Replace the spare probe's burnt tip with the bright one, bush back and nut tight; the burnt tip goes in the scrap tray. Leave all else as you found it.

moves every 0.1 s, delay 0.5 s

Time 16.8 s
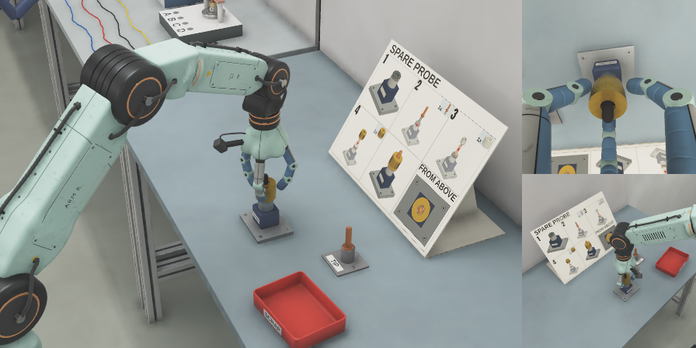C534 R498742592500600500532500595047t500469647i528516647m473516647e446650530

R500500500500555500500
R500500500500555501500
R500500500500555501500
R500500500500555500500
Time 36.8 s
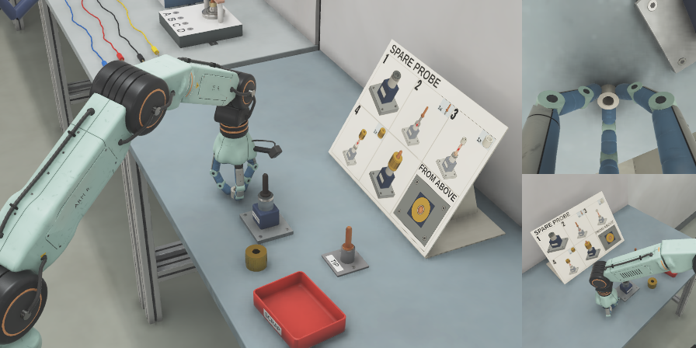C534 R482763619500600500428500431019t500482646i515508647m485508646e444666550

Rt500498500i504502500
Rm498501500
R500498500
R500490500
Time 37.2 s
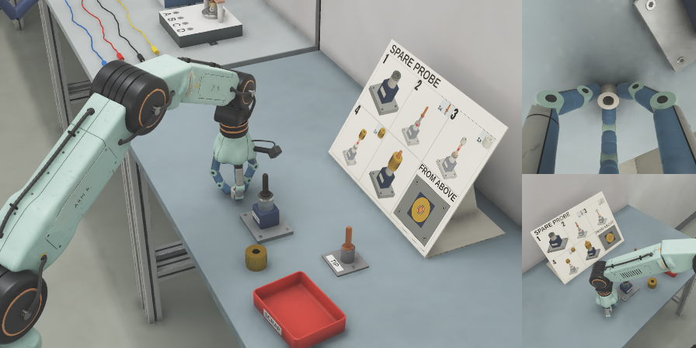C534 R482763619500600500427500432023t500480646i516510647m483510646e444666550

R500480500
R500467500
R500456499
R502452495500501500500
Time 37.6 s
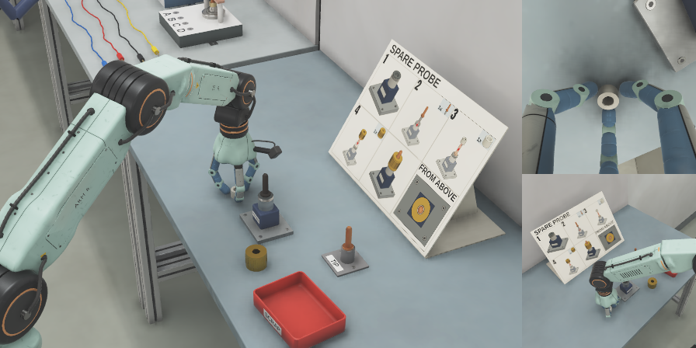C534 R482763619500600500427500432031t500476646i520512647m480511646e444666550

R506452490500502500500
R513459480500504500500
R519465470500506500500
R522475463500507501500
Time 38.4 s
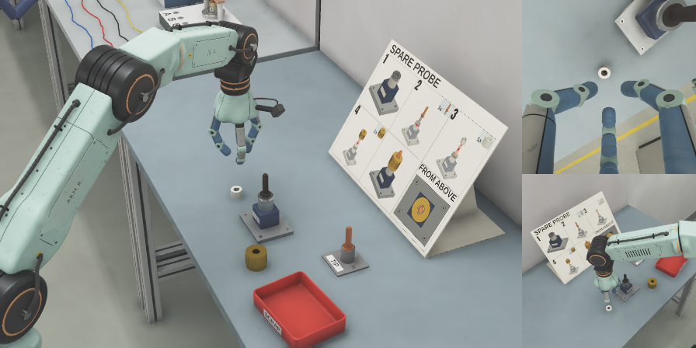C534 R485734614501600501424501435032t500476646i521512647m479512646e441655541

R504517494
R500512500
hold
R500500500
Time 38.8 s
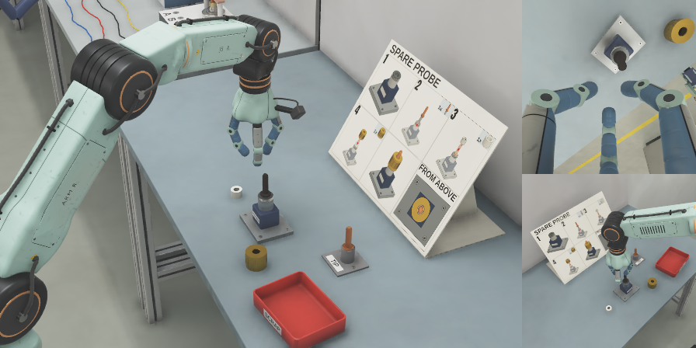C534 R495726597500600501418500443032t500476646i521512647m479512646e442648530

hold
R500501500t500505500i495497500m504498500
R500506500
R500512501t500505500i495497500m504498500
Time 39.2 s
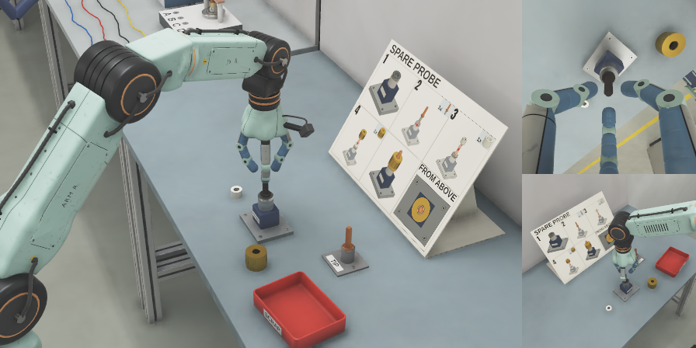C534 R498731592500600500416500446032t500476646i521512647m479512646e444648529

R500515501t500505500i495497500m504498500
R500514500t500505500i495497500m504498500
R500510500t500505500i495497500m504498500
R500506500t500505500i495497499m504497500
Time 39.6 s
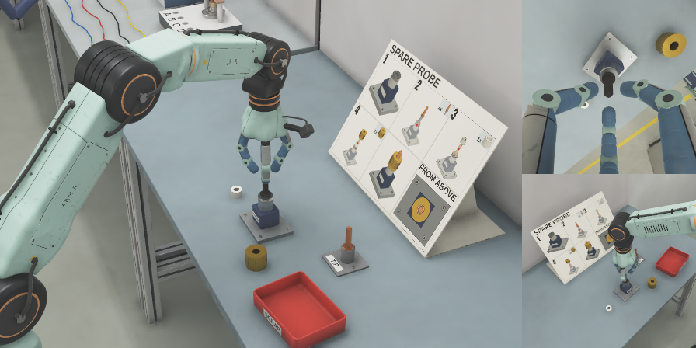C534 R498732592500600500416500446028t500479646i519511647m481511646e444648529

Rt500505500i495497499m504497500
R500501500t500501500i499500500m504497500
Rt500499500m505498500
Rt500504498i495497497m504498498
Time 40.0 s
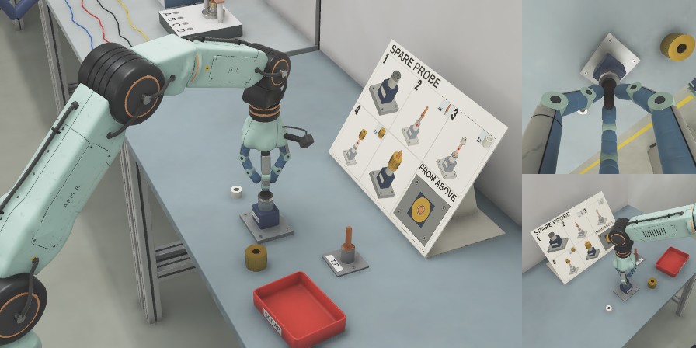C534 R498738592500600500416500446016t500485646i514508647m485509647e445649530

Rt500509496i489493494m509495495
Rt500511495i486492492m511494493
hold
Ri488492493
R499499500
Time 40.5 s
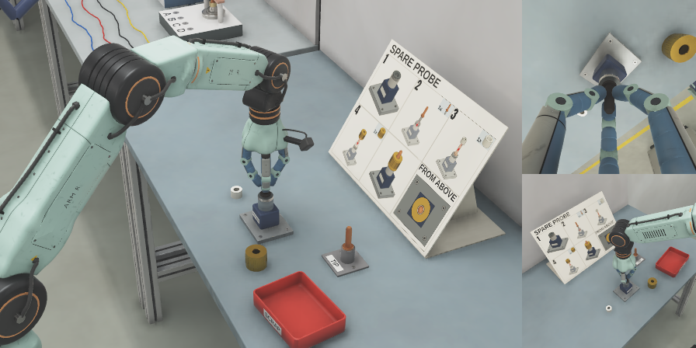C534 R498739592500600500416500446010t500487647i511507647m489506647e445649530

R499497500
R500491500
R500484500
R500476500
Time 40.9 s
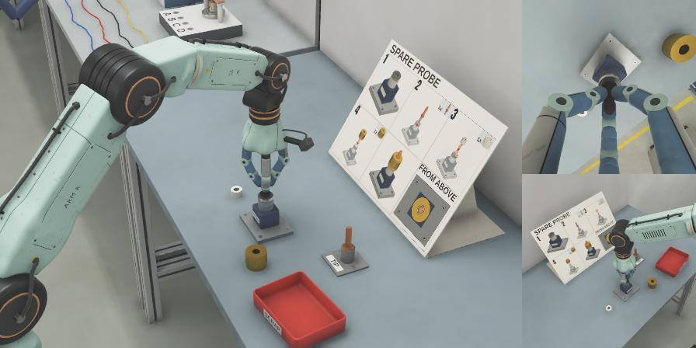C534 R498739592500600500416500446007t500489646i510506647m490506647e445650530

R500472498501501499500t500510495i487492492m511493492
R501473491501503496500t500511494i486491491m513492491
R502476484502506493500t500512494i484490490m514492491
R502485476503509490500t500513493i484489489m515492490
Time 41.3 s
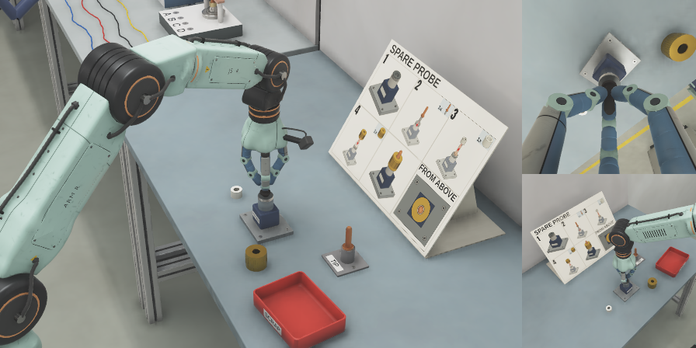C534 R498737592500600500416500446007t500489646i510506647m490506647e445649530

R503495471503510488500
R504499469503510487500
R504500469503511486500
R503501468503511486500
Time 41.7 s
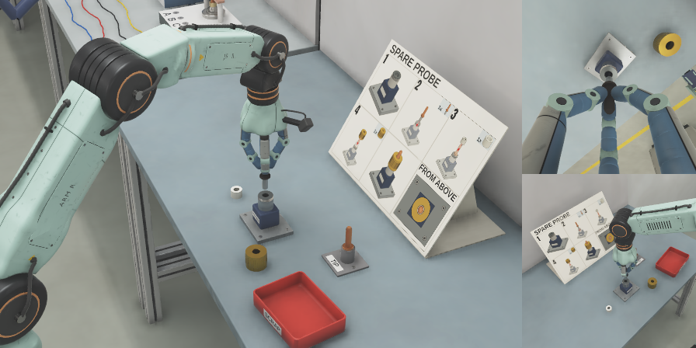C534 R498726591503600501415503448006t500489646i510506646m490505646e442645526

R504502466503511486500
R505504464503511487500
R505508462503510487500
R505512459503510487500
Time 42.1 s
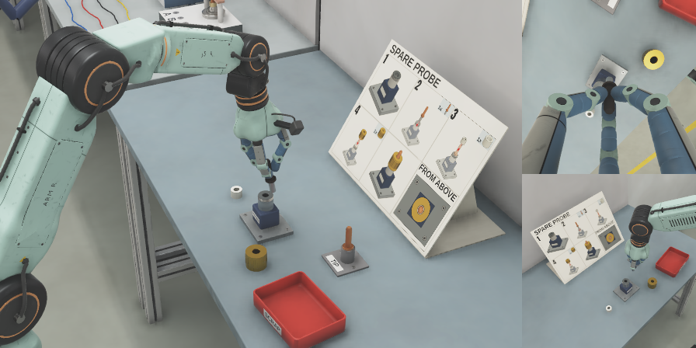C534 R500723579520598504410520461006t500489646i510506646m491505646e433635514

R506515455503510487500
R506519454503509488500
R506522455502508490500
R506522457502508491500
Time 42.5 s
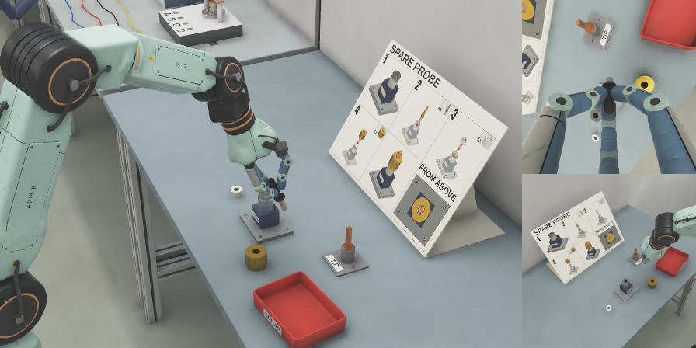C534 R503724564541591504412541478006t500489646i510506646m491505646e425629503

R506521460502507492500
R505517469501505494500
R504512478500504495500
R502506489
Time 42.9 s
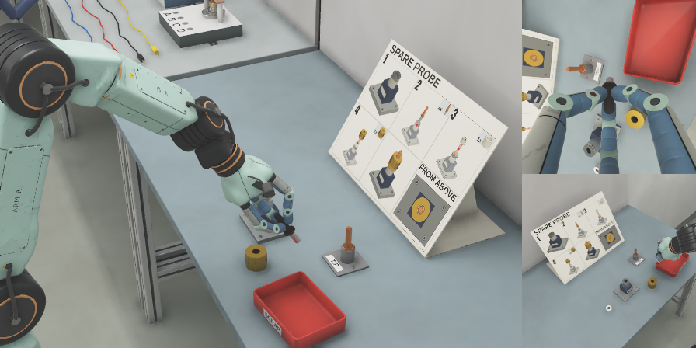C534 R505730545558581502419558492006t500489646i510506646m491505646e420626496

hold
Rm514491491
hold
R500501500
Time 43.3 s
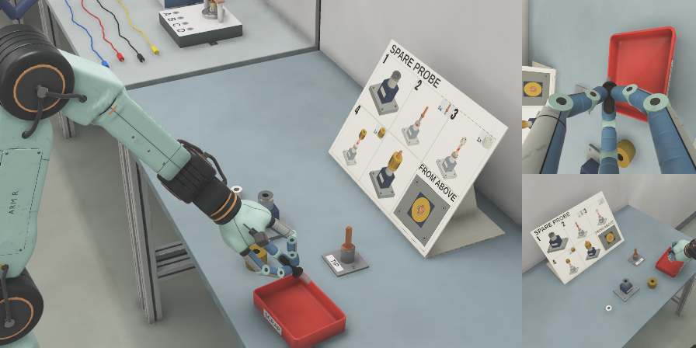C534 R508739528566575499425566501006t500489646i510506646m491505646e421626496

R501508500
R502517499
R506525499
R509527500
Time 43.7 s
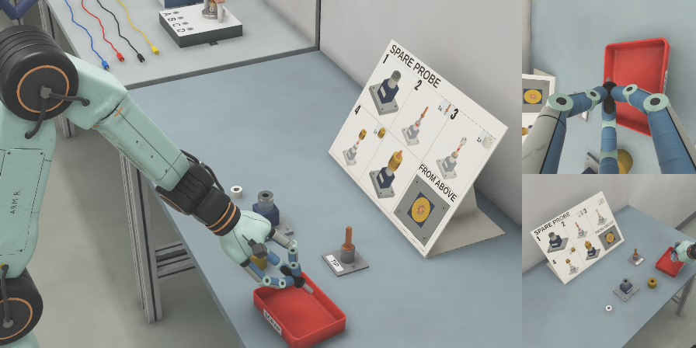C534 R508741525568573497427568503006t500489646i510506646m490505646e422627496

R507521500
R503514500
R500507500
hold
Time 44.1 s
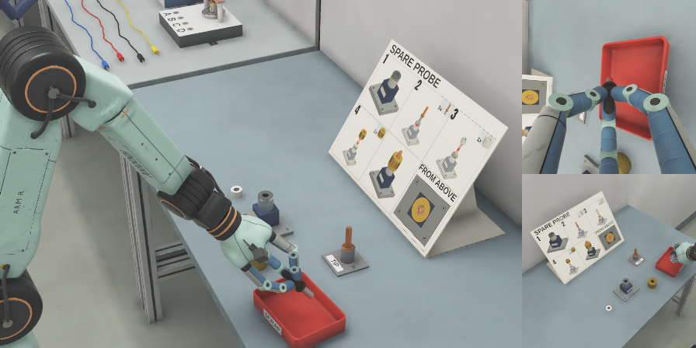C534 R509745525568573497427568503006t500489646i510506646m490505646e426628498

hold
hold
R500500500501500500500t500507497i492494495m507496496
R500500499502501500500t500499500i499500500m501500500
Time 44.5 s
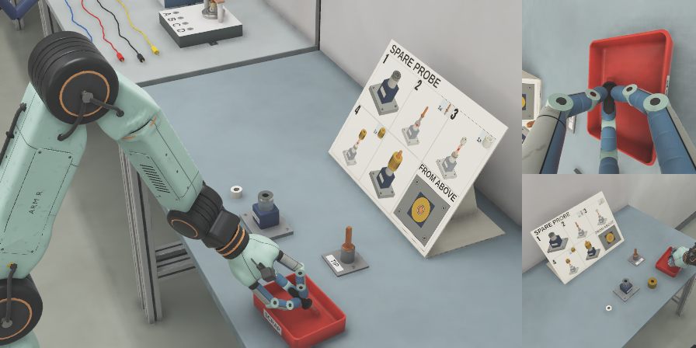C534 R511754525568573497427568503006t500489646i510506646m490505646e435632503

Rt500498500i502501500m498501500
Rt500496500i503502500m497502500
Rt500490499i509505499m491505499
R500499501t500489500i510506500m490506500
Ri507504500m493505500
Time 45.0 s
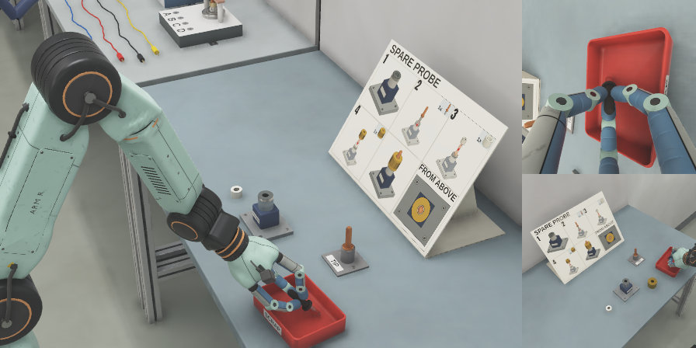C534 R511754525568573498427568503006t500489646i510506646m490505646e435632503

R500498500m497502501
R497490500
R493480500
R489469501498499500500
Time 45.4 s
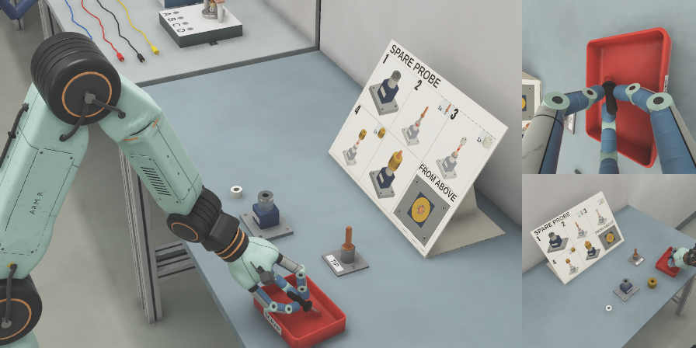C534 R511754525568573498427568504016t500484646i514508646m486508646e435632503

R489463504496499501500
R499466513492499504500
R511476522488499507500
R520487528485499509500
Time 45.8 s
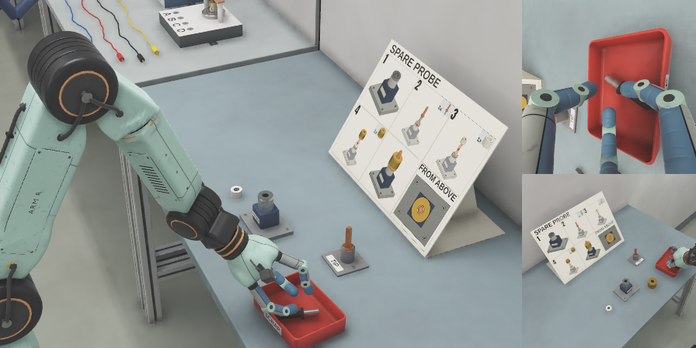C534 R511752525568573498427568504032t500476647i521512647m479512647e433631502

R523494530484499511500
R526497532487498513500
R528497533491497515500
R528496531497497517500
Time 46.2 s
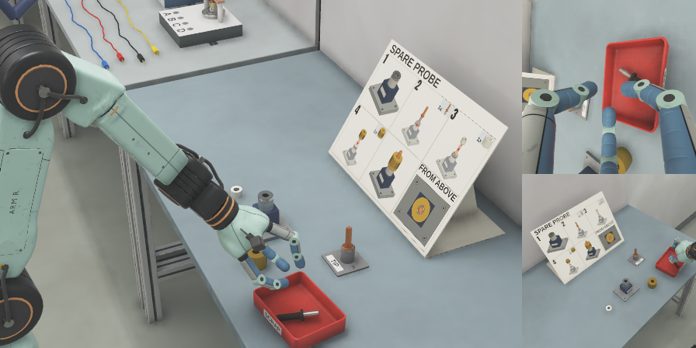C534 R508738527567574494426567499032t500476647i521512647m480512647e421626496

R526496528502498518500
R523496523506498517500
R520497521509498516500
R519497519510498515500
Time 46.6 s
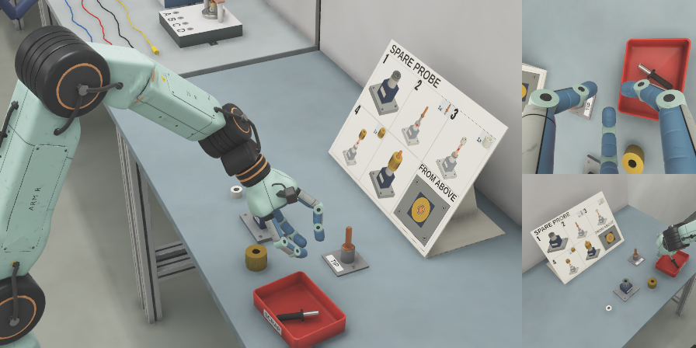C534 R518734540554581478416552484032t500476647i521512647m480512647e432632506

R519497518510499515500
R519500518510499515500
R517506516510499514500
R511514510506499509500
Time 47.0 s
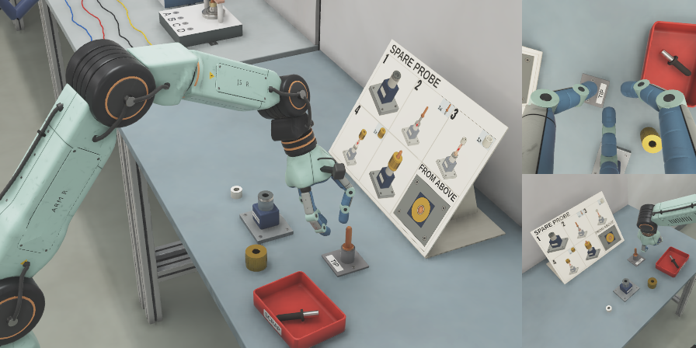C534 R528732552531593480406528482032t500476647i521512647m480512647e445642515

R504519504
R500513501501501501500
hold
hold
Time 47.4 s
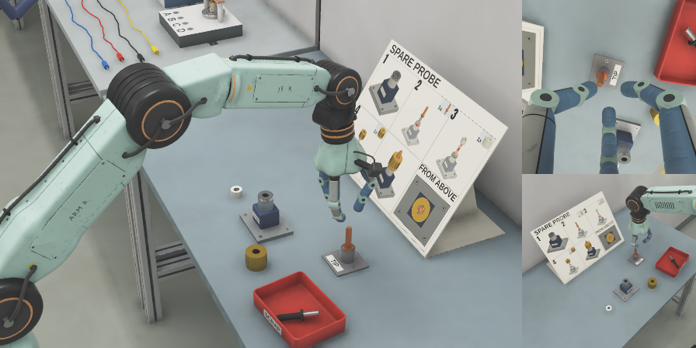C534 R536732561509599494402507483032t500476647i521512647m480512647e458655520

hold
R500509499t500505500i496497500m505497500
R500518499
R500521499t500505500i496497500
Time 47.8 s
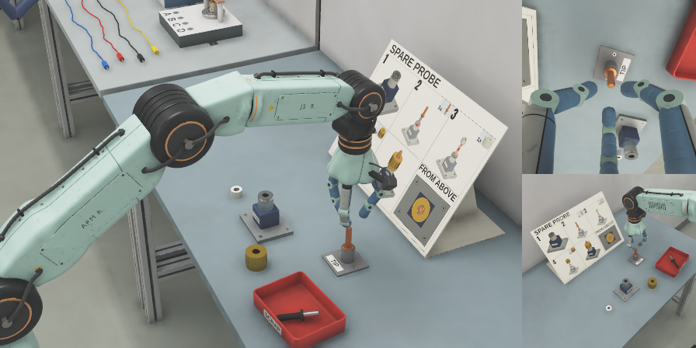C534 R538738564500600500402500483032t500476647i521512647m480512647e464663521

R499521499t500505500i496498500m505497500
R500516500t500505500i496498500m505497500
R500509500t500505500i495498500m505497500
R500504500t500505500i495498500m505497500
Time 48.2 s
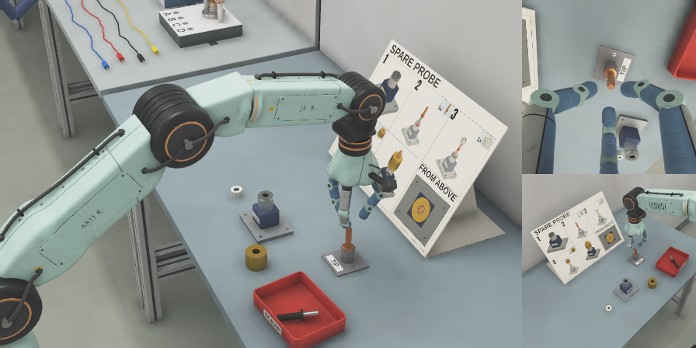C534 R538739564500600500401500483030t500477647i520512647m480511647e464663521

Rt500505500i495497500m505497500
Rt500505500i495497500m501499500
Rt500501499i498499499m503498498
Rt500505497i492495495m509495495
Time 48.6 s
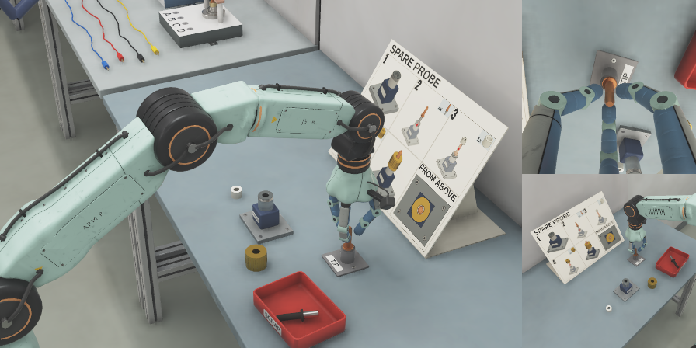C534 R538748563500600500401500483017t500484647i515509647m486508647e465665522

Rt500509494i488493491m515492491
Rt500509495i488493492m514493492
Rm513493493
R500499500i489494494
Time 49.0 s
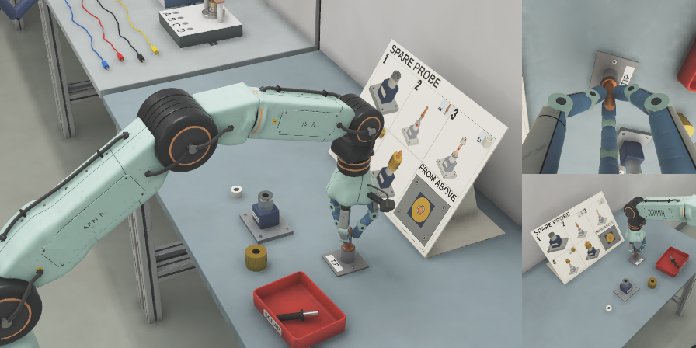C534 R538749563500600500401500483009t500488647i512507648m489506648e466665522

R500497500
R500490500
R500483500
R500476500t500509496i488493493m513493492
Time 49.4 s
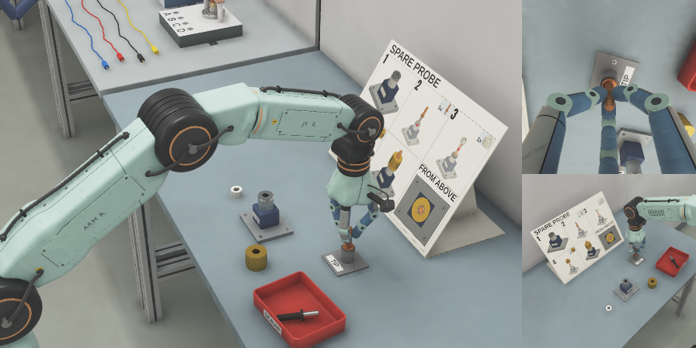C534 R538749563500600500401500483007t500489646i511506646m491505647e466665522

R499470501500499500500t500510495i487493492m514492491
R493465505500498500500t500511494i485492491m516491490
R484465511500496500500t500512493i484491490m517491489
R473474519500493500500
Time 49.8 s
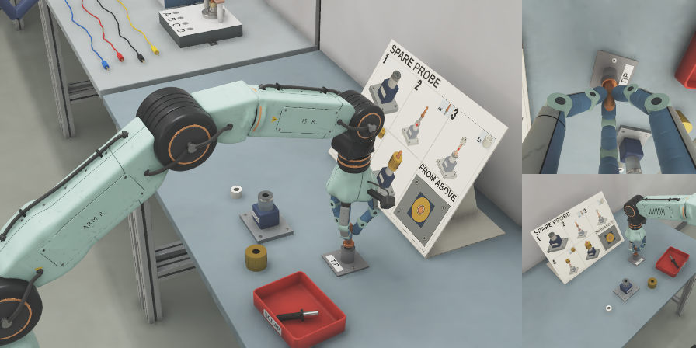C534 R538746563500600500401500483007t500489646i511506646m491505647e465664522

R463485526500491500500t500512494
R460492529500490500500
R459494529500489500500
R459494529500489501500
